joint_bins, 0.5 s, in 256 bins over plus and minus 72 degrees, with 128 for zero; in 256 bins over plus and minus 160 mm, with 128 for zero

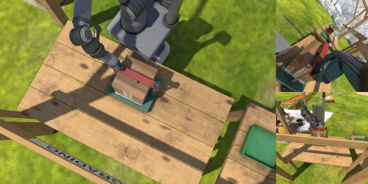R joints -88 -42 -66 116 -4 69 -67, 342 94 350, 0 0 -100, -4 100 0, 27, tips 12 16 104, 18 56 105, 3 56 105. Torso joints 529. Base. Camera 501 324 1276, -13 -7 -99, -58 82 1

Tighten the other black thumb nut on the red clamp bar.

181 135 173 152 125 93 191 34 130 137 124 128 123 125 128 125 126 128 128 128 128
